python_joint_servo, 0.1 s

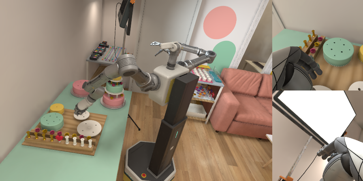R joints 104 127 -92 136 -154 5 -90, 499 -336 469, 72 40 -56, 55 16 82, 104, tips 9 -10 133, 25 112 135, 7 113 135, -11 113 131. L joints 34 136 -79 121 -111 24 -59, 308 629 193, 37 -23 -90, -9 -97 21, 40, tips 14 -23 134, 25 -79 136, 7 -78 135, -11 -43 71. Torso joints 730. Base. Camera -629 1175 1027, 56 -66 -50, -70 -70 15
right.servo_j([1.817, 2.210, -1.605, 2.380, -2.687, 0.081, -1.566])
right.gripper.move(0.104)
right.move_thumb(0.009, -0.010, 0.133)
right.move_index(0.025, 0.112, 0.135)
right.move_middle(0.007, 0.113, 0.135)
right.move_ring(-0.011, 0.113, 0.131)
left.servo_j([0.591, 2.368, -1.384, 2.108, -1.929, 0.427, -1.032])
left.gripper.move(0.040)
left.move_thumb(0.014, -0.023, 0.134)
left.move_index(0.025, -0.079, 0.136)
left.move_middle(0.007, -0.078, 0.135)
left.move_ring(-0.011, -0.043, 0.071)
torso.move(0.730)
base.move(0.000, 0.000, 0.000)

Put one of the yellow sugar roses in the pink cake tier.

right.servo_j([1.823, 2.209, -1.612, 2.380, -2.691, 0.082, -1.566])
left.servo_j([0.557, 2.376, -1.405, 2.099, -2.083, 0.523, -1.119])
